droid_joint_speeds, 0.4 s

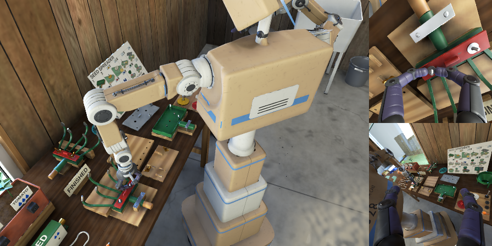R joints 66 59 -37 124 -57 29 -157, 339 -124 1351, 7 91 -40, 86 -26 -44, 126, tips 0 -74 146, 0 74 147. L joints 10 89 -94 102 -6 -12 16, 45 542 873, 0 0 -100, -25 97 0, 12, tips 0 16 130, 0 -13 130. Torso joints 694. Base. Camera -685 579 1955, 65 -27 -71, -39 -92 -1

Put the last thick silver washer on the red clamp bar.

[0.00, 0.00, 0.00, 0.00, 0.00, 0.00, 0.00, 0.00, 0.000, 0.000, 0.000, 0.000, 0.000, 0.000, 0.00, 0.00, 0.00, 0.00, 0.00, 0.00, 0.00, 0.83, 0.000, 0.022, 0.004, 0.000, -0.026, 0.006, 0.000, 0.000, 0.000, 0.000]
